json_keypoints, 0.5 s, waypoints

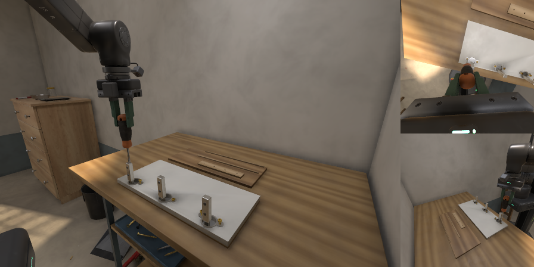R 409 222 1002, 0 0 -100, 55 -84 0, 32. Base. Camera 248 -323 1120, 61 74 -28, 77 -64 -1
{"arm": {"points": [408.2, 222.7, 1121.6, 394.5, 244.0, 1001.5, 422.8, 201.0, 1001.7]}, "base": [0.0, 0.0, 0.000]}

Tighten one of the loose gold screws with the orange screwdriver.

{"arm": {"points": [408.1, 220.6, 1120.0, 420.1, 238.6, 1000.1, 396.5, 203.2, 1000.0]}, "base": [-0.2, -0.1, 0.000]}
